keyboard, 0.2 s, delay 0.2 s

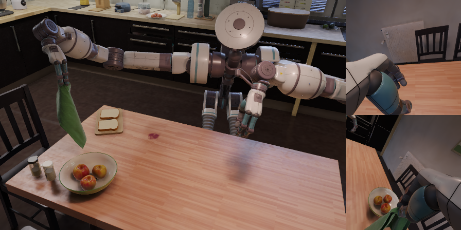R -482 547 1158, 9 98 -18, 44 -21 -87, 0, tips 21 48 154, 30 62 155, 7 60 154. L 285 652 959, -34 94 -4, 0 4 100, 39, tips 22 -28 153, 30 -86 154, 6 -88 154. Camera 937, 1 53 85, 100 -2 0

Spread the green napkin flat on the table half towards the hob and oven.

R> d35 r25 s18 k1 e1 L> d1 s2 q1 j3 index 0 -2 0
